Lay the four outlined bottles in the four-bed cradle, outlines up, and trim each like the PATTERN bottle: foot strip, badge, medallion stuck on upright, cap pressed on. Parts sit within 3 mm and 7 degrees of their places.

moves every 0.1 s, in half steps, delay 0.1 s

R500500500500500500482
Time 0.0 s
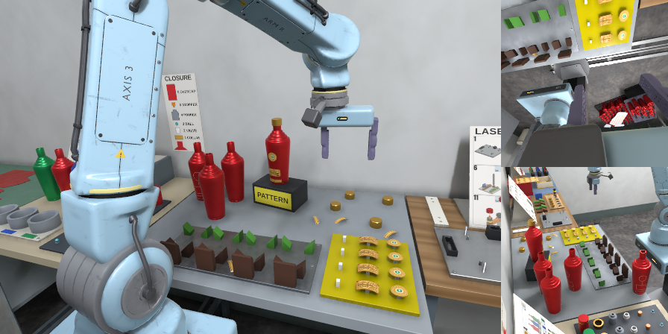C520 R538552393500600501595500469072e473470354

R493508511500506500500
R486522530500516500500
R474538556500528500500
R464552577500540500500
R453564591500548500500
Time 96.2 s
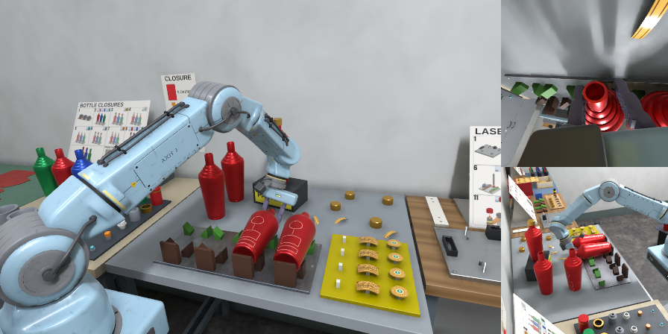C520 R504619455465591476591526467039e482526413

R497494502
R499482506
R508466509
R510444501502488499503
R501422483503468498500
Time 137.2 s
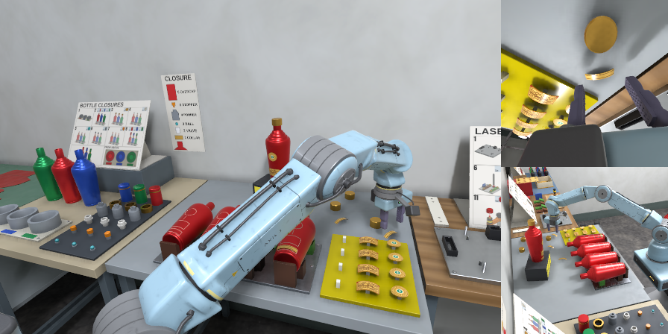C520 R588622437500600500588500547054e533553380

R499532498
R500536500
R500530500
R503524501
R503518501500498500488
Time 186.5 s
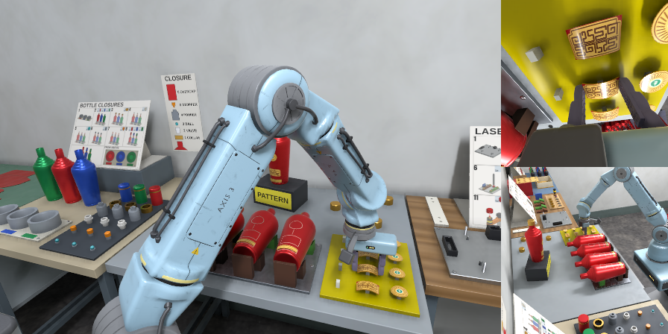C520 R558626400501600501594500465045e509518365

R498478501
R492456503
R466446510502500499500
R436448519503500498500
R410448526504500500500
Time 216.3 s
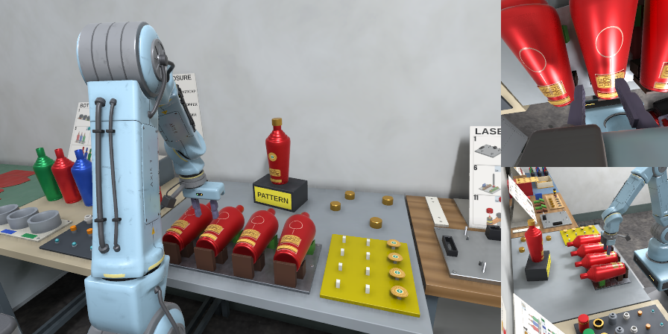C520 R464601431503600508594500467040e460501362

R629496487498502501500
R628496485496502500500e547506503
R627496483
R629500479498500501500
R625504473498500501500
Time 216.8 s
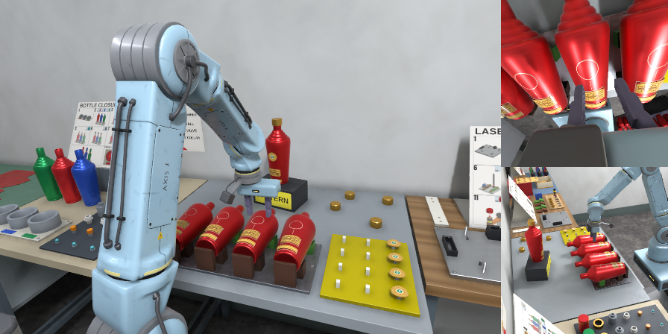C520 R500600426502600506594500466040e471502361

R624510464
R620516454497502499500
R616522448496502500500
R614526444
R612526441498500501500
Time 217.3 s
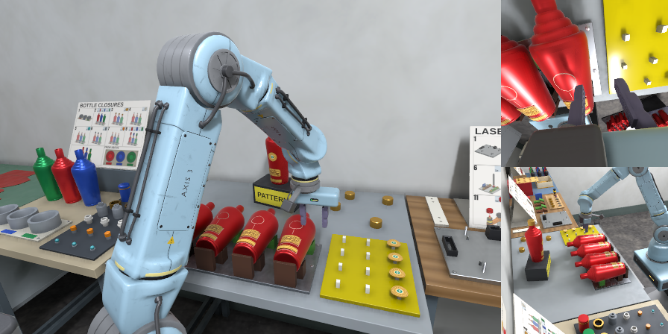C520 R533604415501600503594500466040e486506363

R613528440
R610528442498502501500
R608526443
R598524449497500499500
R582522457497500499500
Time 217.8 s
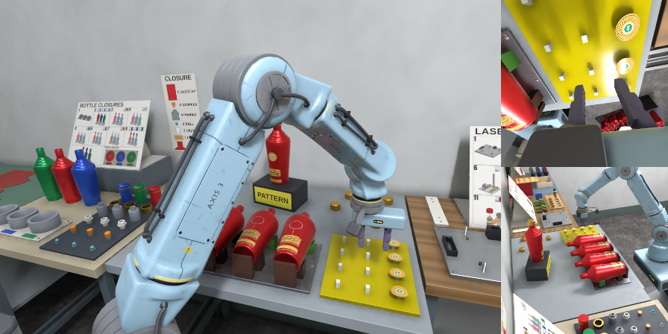C520 R566612398500600501594500466040e508516362

R551528472
R525530487
R508520497
hold
hold
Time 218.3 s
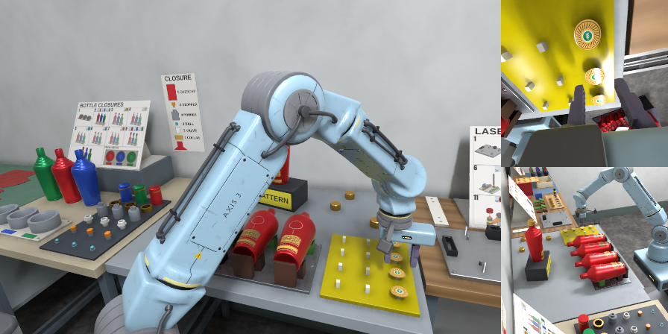C520 R574617394500600500594500465040e514520362

R500500500
R500504500
R500514500502500499500
R498526501504498500500
R498532501
R501528502
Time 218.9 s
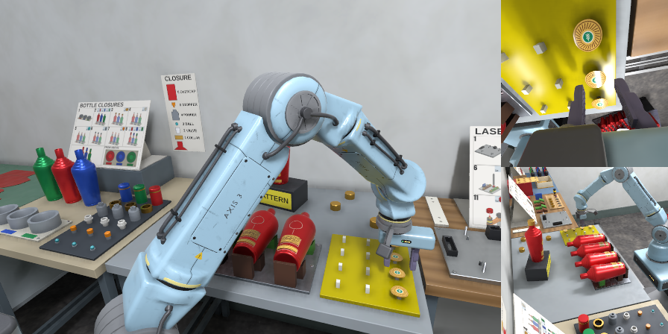C520 R574620394501600502594500466040e515521361

R501520502
R503514501500500500487
R502508499
R502502499
hold
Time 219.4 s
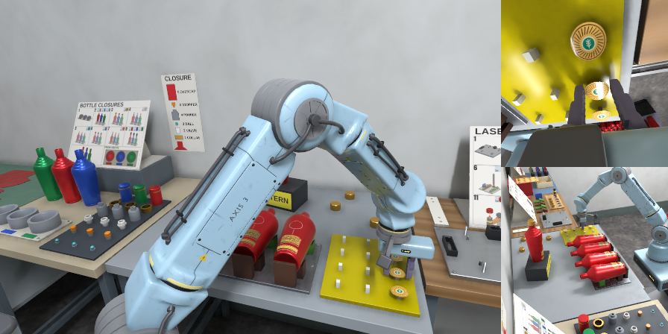C520 R574625394500600502594500466032e517524362

hold
hold
R500500500500500500490
hold
hold
hold
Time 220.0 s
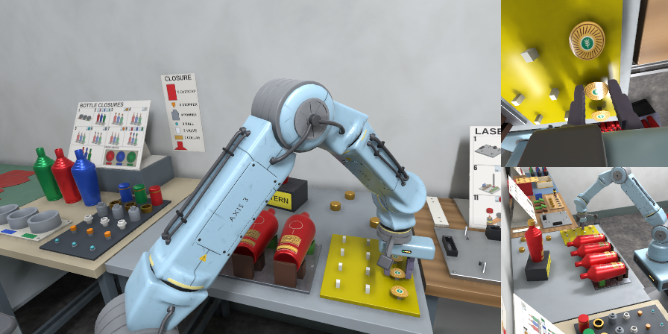C520 R574625394500600502594500466031e517524362

R500496500
R498476501
R492456505502500499500
R468450520
R440454536502500499500
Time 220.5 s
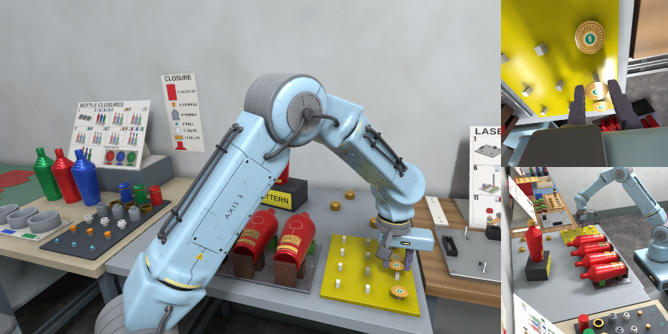C520 R571618396501600503594500466031e513519361

R416456551502500499500
R402456558504500500500
R396456564
R396456564502500499500
R396458564503500498500
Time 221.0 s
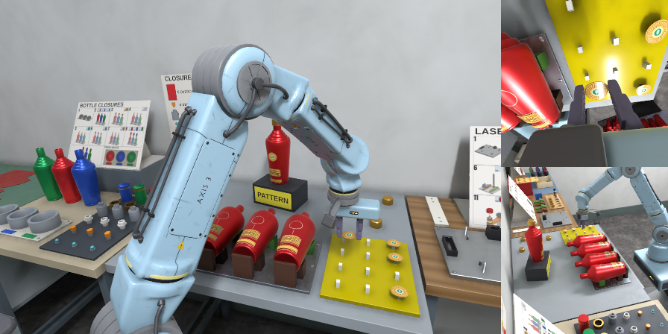C520 R548607410502600506594500466031e497511363

R397458561504500500500
R411462554503500501500
R429472545503502501500
R453496527
R475516513
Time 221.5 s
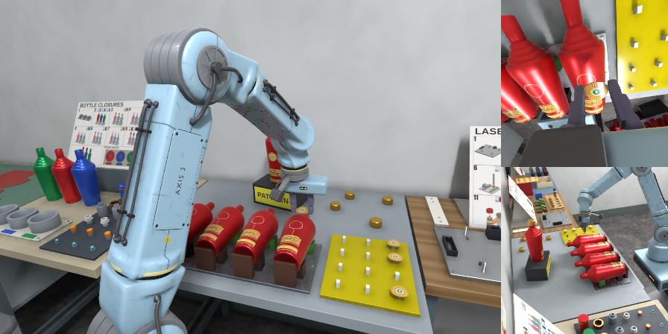C520 R524597424503600509594500465031e482505363

R492516505
hold
R500500500
hold
R500502500
R496510493
R492518488499498498500
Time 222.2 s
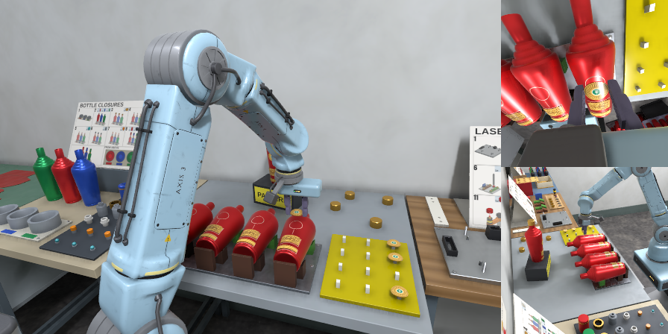C520 R522600425503600509594501465031e481505364

R494524490
R496524493
R500518496
R502512499
hold
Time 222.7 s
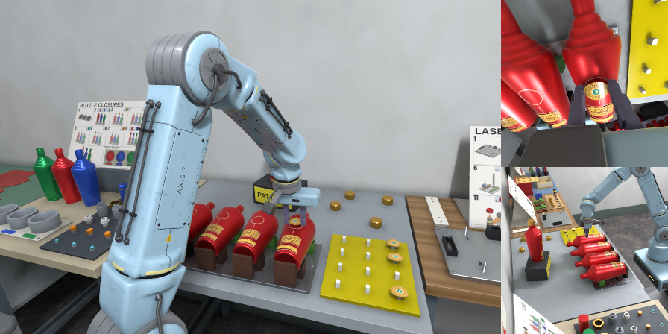C520 R520606423503600508594500466031e482506365

R500502500500500500510
R498502501501500502508
hold
R500500500
R500498500
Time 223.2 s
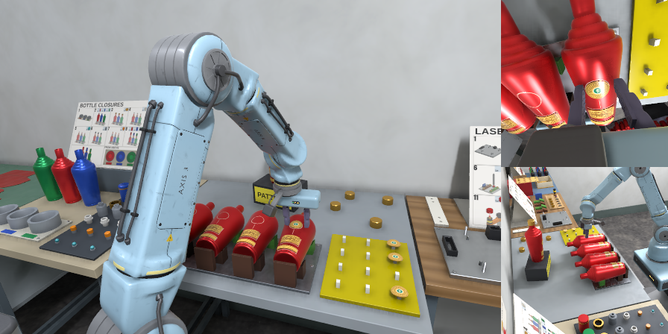C520 R520606423503600509594500466039e482506365

R499486498
R501476497
R517482489
R534494483
R527506487
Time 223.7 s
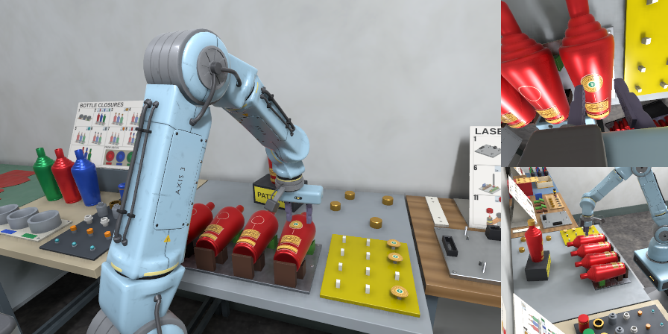C520 R524603421503600509594500466039e482505363

R511514498
R501518502
R500516500
R500510500
hold
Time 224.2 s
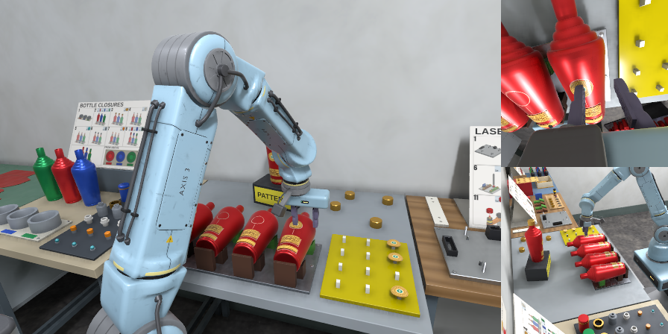C520 R525605421503600509594500466039e484506364

hold
R503490498
R515474493
R545482485497500499500
R580504480496500500500
R608524476495500503500
R622528472495500503500e584540513
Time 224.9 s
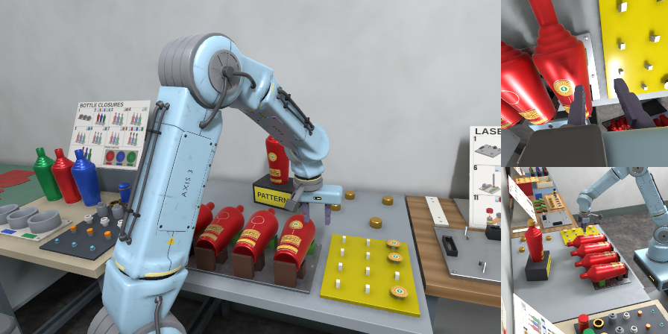C520 R538603417502600506594500466039e492509365

R630532469494500502500
R627532469496502500500
R616530474496502500500
R601528476496500500500
R566530484
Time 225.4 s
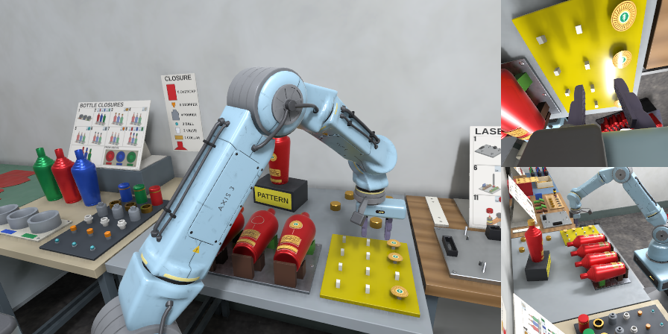C520 R569611410500600502594500465039e511521368

R533532493498500501500
R513522499
hold
hold
hold
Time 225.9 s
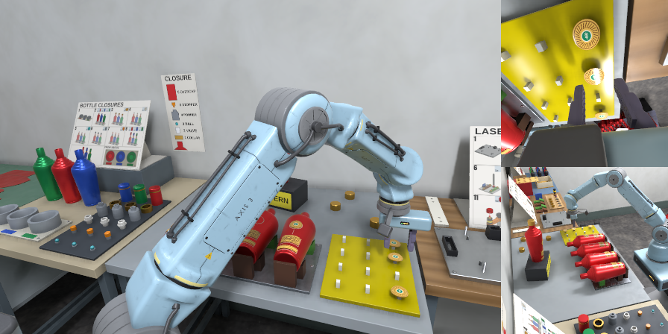C520 R579617408500600500594500466039e519528369

hold
hold
R498500501
hold
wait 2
R498514501502500499500
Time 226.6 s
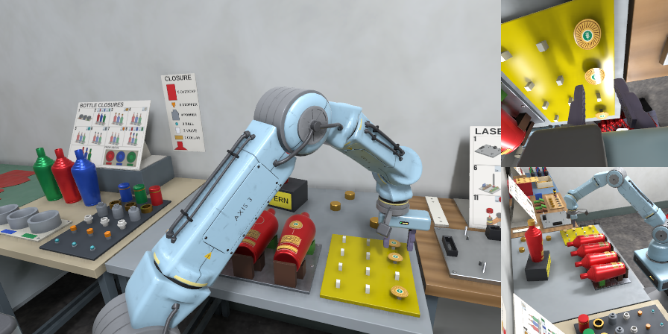C520 R579617408500600500594500466039e518527369

R498528501503498498500
R500532500503498498500
R502528499
R502520499
R503514501500500500487
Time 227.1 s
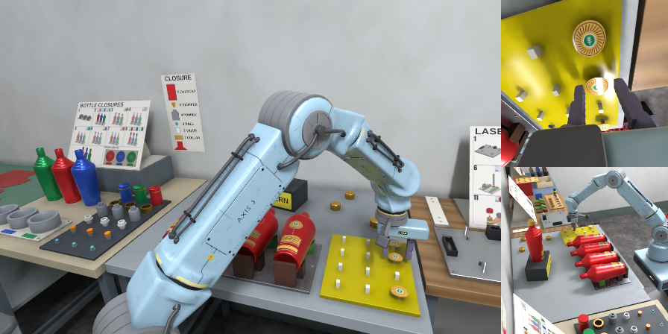C520 R579624408501600502594500466039e520529369

hold
R502502499
hold
hold
hold
R500500500502500499490
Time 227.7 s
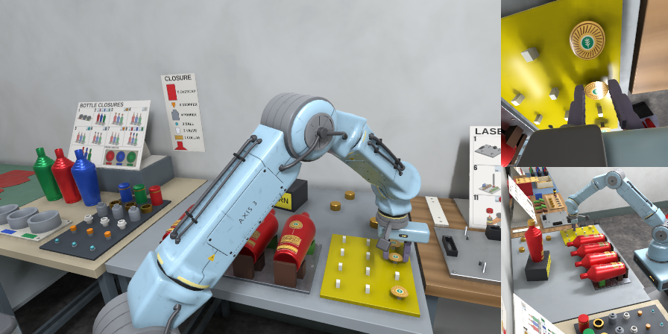C520 R579625408501600502594500466032e521530369

hold
hold
hold
R500496500
R498478501
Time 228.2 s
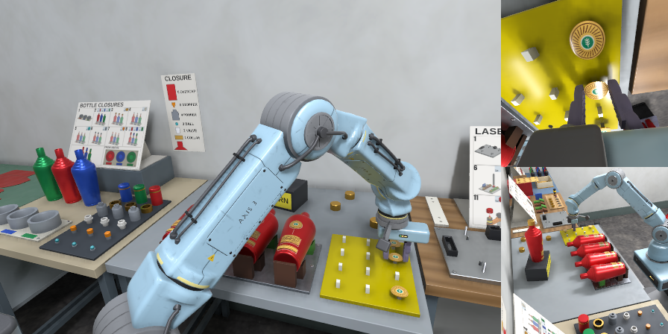C520 R579625408502600503594500466031e521530369

R491458501
R463452502
R430458502501500502500
R402462503
R386462504502500499500
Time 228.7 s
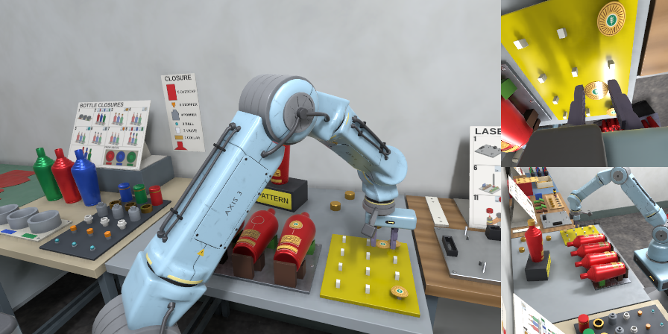C520 R568615408501600504594500466031e513522367

R378462506502500499500
R376464510503500501500
R379468522
R381470533503500501500
R385472547
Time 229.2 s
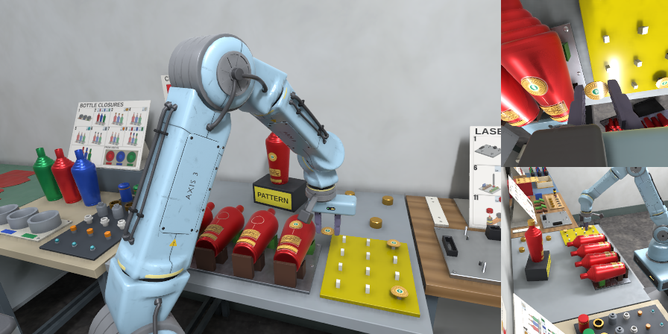C520 R535605412502600506594500466031e490507362

R388472559503502501500
R394476568
R398478567502500499500
R413480560
R428486551503500501500
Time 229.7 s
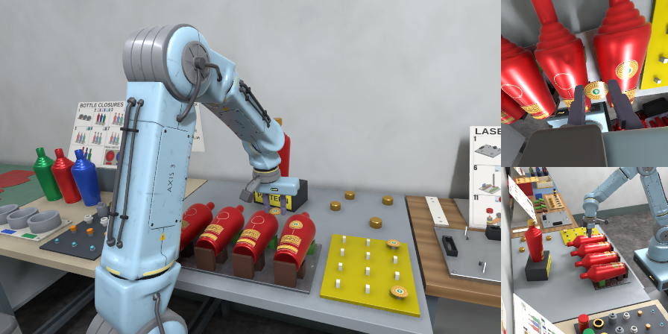C520 R506598428503600508594500465031e475503362

R455504533
R477522517
R492518505
hold
hold
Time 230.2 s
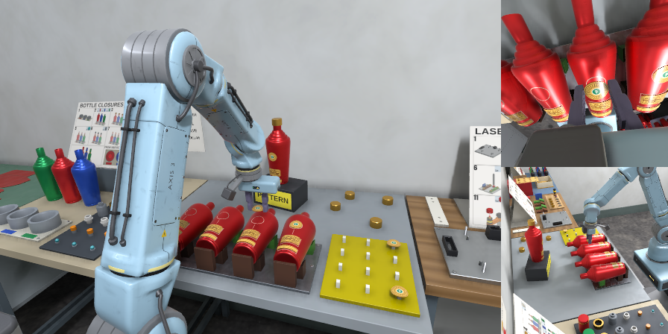C520 R497600434502600509594501465031e473504366

hold
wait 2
R497510492
R495520484499500498500
R496524486
R497524492
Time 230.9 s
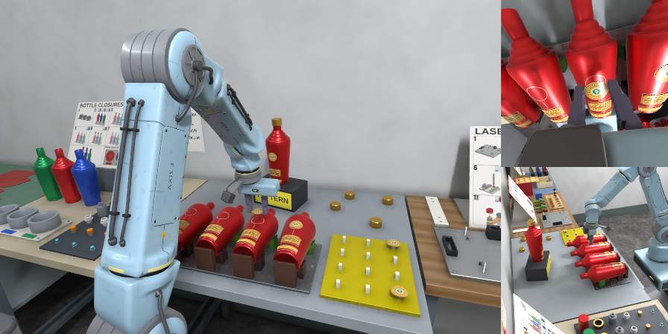C520 R496602433503600509594500465031e472504366

R499520498
R500512500
R501506502
R500502500500500500510
R500502500500500500508
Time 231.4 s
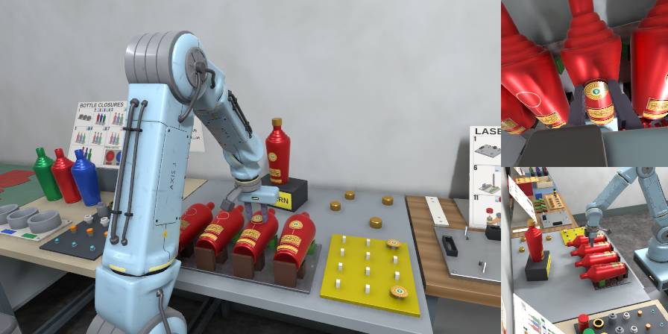C520 R496606432503600508594500465031e473504367

hold
hold
R500498500
R497488499
R499478498
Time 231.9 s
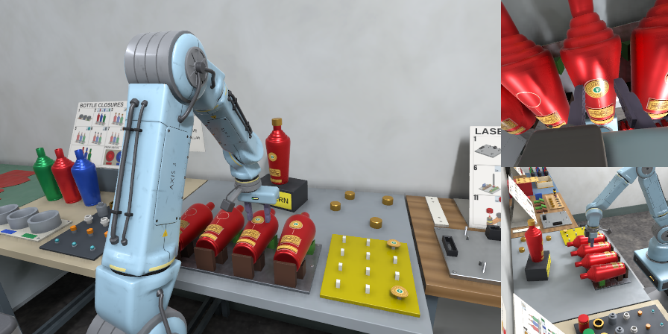C520 R496605432503600508594500465039e473504367

R518482491
R537492484
R527506487
R508514497
R501518502
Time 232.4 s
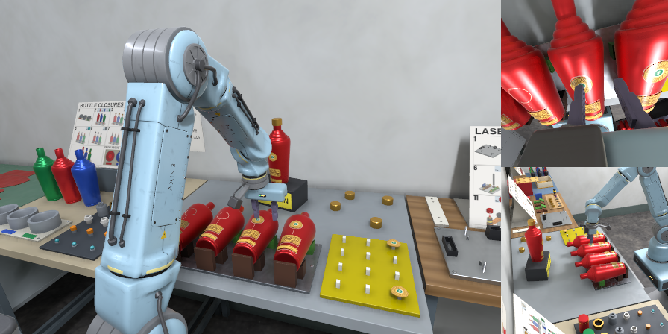C520 R501604429503600508594500465039e474503365

R501516502
hold
hold
R503490498
R514472496
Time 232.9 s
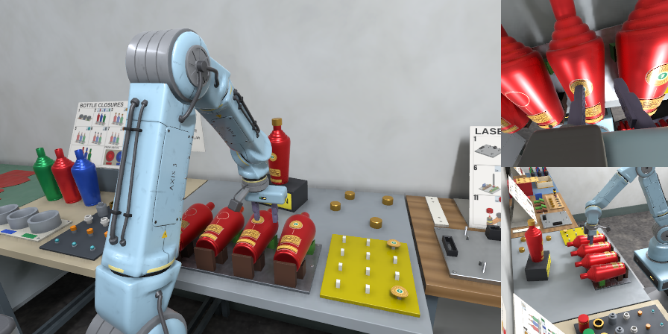C520 R501605429503600508594500465039e474504366

R545470493
R580484492498500501500
R611496491497500502500
R628498489496500500500
R636502487496500500500e575530517
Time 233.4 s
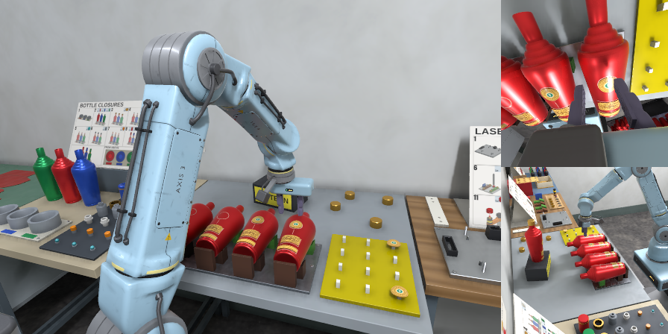C520 R525600427503600506594500465039e484507367

R636506487497500502500
R636512487497500502500
R635522488496500500500
R630534488496500500500
R627542488
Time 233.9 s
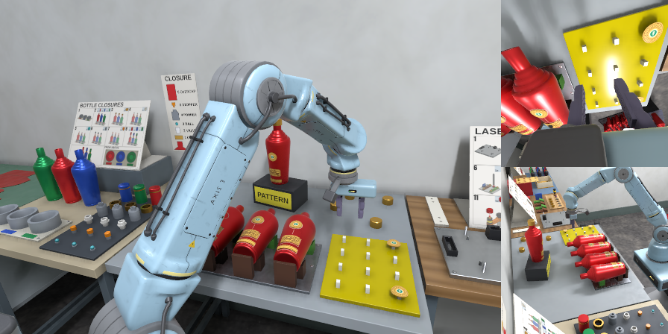C520 R562605424501600502594500466039e507520373

R612542490498502501500
R596540491497500499500
R565540494497500499500
R532538498
R512524500
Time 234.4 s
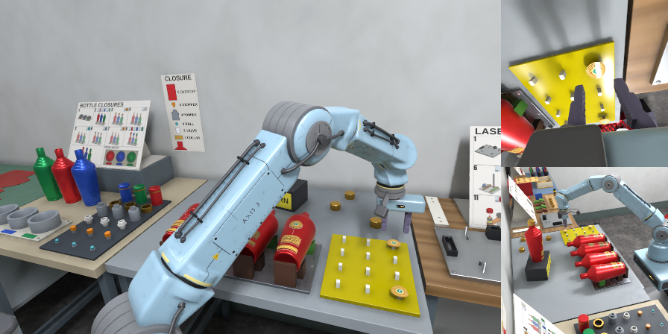C520 R584616422500600500594500465039e522536377

hold
hold
hold
R498514504503498501500
R496528505504498500500
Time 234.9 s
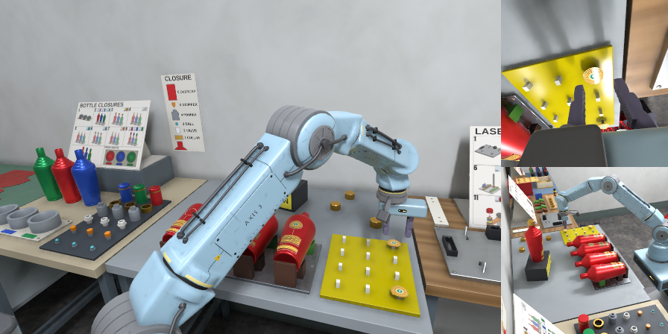C520 R584618422500600501594500466039e523536377

R498532504504498500500
R498528504
R501522502
R503514501500500500487
hold
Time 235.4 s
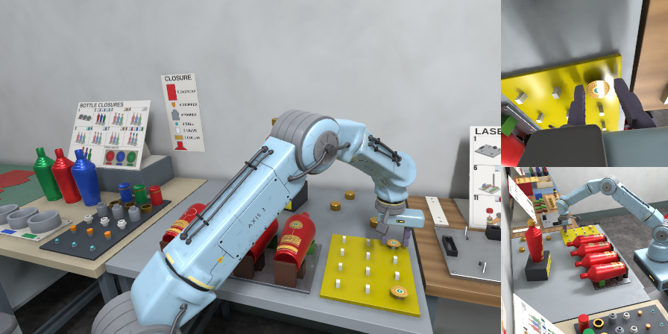C520 R584625423500600502594501467039e524538377

R502502499
hold
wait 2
R500500500500500500490
hold
hold
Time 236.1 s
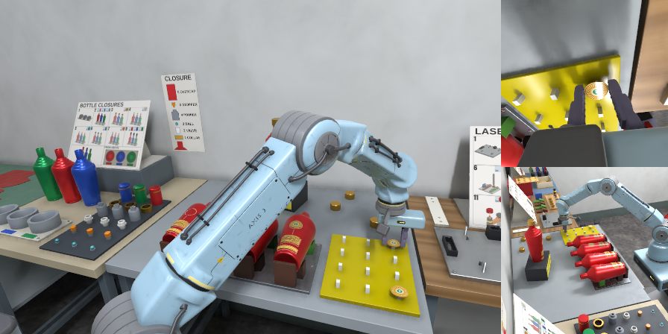C520 R584625422501600503594500467031e525539377

hold
R500496500
R498478501
R490458504
R466456514
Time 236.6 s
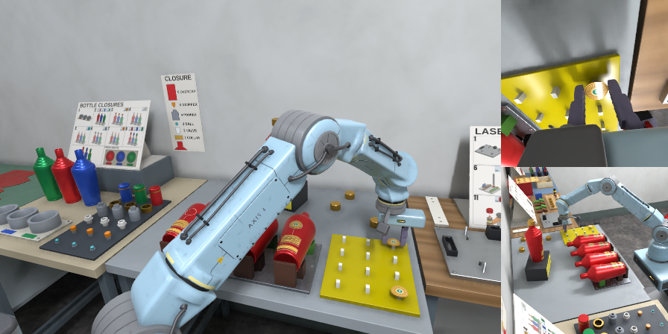C520 R584623422500600503594500467031e524538377

R439464527502500499500
R413468539
R394470546
R388472548502500499500
R388472548
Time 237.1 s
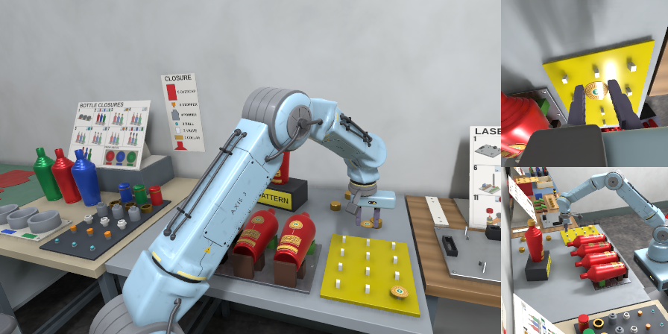C520 R562612432501600504594500467031e507524378

R384472548503502501500
R384474545
R380472536
R381476529
R378478516503500501500
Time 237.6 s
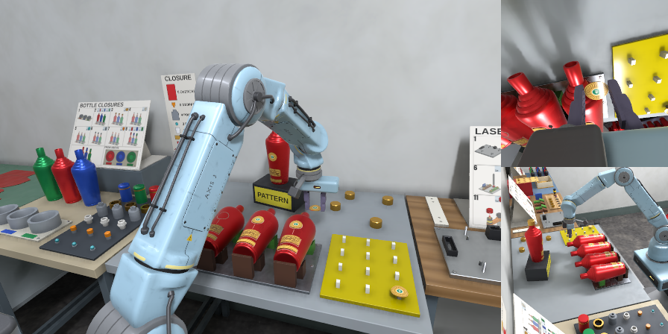C520 R533605442502600506594500465031e493516379

R375480508
R375480501502500499500
R374482500
R375482497503500501500
R377482497
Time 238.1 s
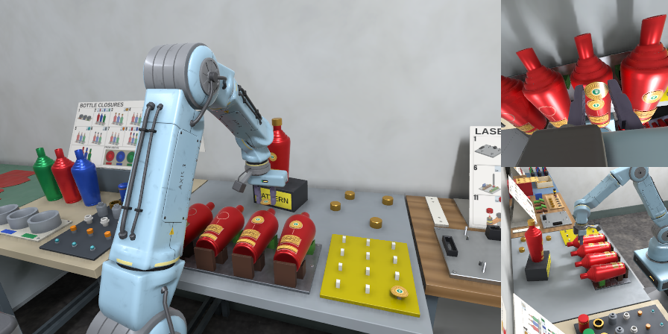C520 R499600445502600507594500465031e475507374

R394486497
R415492497500500500500
R445506499
R472520501
R491518501
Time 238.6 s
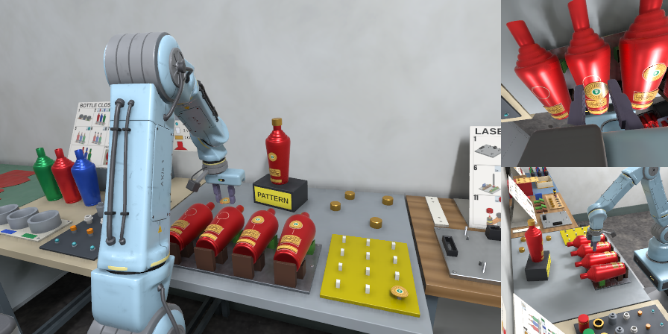C520 R473597444502600509594501465031e464504370

hold
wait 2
R500500500
R499502498
R497510492
R496518486502500499500
